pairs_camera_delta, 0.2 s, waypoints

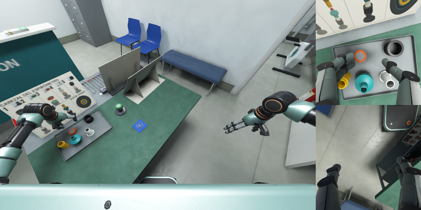R 447 134 586, 0 62 79, -100 0 0, 126, tips 0 -75 146, 12 74 147, -12 74 147. L -591 119 718, -15 40 90, 84 -43 33, 63, tips 0 41 146, 12 -39 146, -12 -39 146. Base. Head 0 52. Camera 749, 0 -61 -79

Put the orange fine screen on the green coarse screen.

R: position x=+0 y=+0 z=+0 | L: position x=-20 y=+14 z=-3 rotation rx=-11.0 ry=+4.3 rz=-5.6 thumb thumb_x=+0 thumb_y=+0 thumb_z=+0 index index_x=+0 index_y=+0 index_z=+0 middle middle_x=+0 middle_y=+0 middle_z=+0 | base forward=+0 left=+0 turn_left=+0.0
